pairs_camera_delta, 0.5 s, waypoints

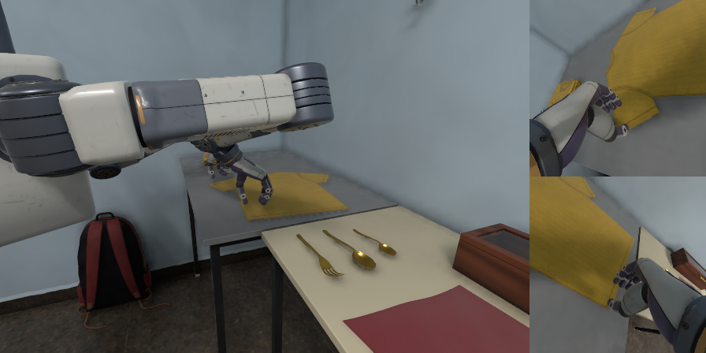R -34 67 796, 0 95 31, 97 -8 22, 32, tips 15 23 124, 21 70 126, 4 71 126, -12 71 122, -27 73 109. L -179 -11 1045, 0 95 30, -70 21 -68, 38, tips 15 -20 124, 21 -73 125, 4 -73 125, -12 -74 122, -28 -76 109. Camera 1142, 0 -95 -31

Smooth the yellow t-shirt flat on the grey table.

R: position x=+1 y=+35 z=+10 rotation rx=+0.1 ry=+0.0 rz=+0.0 grip=+1 thumb thumb_x=+0 thumb_y=+0 thumb_z=+0 index index_x=+0 index_y=+0 index_z=+0 middle middle_x=+0 middle_y=+0 middle_z=+0 ring ring_x=+0 ring_y=+0 ring_z=+0 little little_x=+0 little_y=+0 little_z=+0 | L: position x=+13 y=+36 z=+9 rotation rx=+0.1 ry=-0.1 rz=-0.1 grip=+1 thumb thumb_x=+0 thumb_y=+0 thumb_z=+0 index index_x=+0 index_y=+0 index_z=+0 middle middle_x=+0 middle_y=+0 middle_z=+0 ring ring_x=+0 ring_y=+0 ring_z=+0 little little_x=+0 little_y=-1 little_z=+0
